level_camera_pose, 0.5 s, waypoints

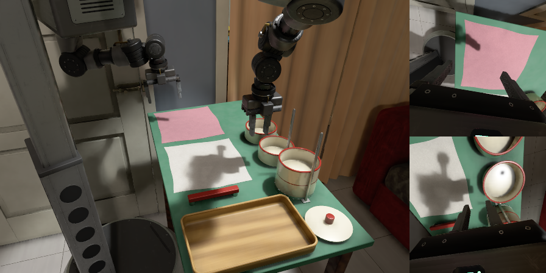R 165 490 786, -1 100 0, 97 1 25, 36. L -167 504 1068, 7 100 5, 98 -8 20, 110. Base. Camera 625, -1 54 84, 100 1 0
R541623446499600500597501525036 L458626517507600505598492520110 B500500500

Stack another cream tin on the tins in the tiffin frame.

R538632484500600500597500525036
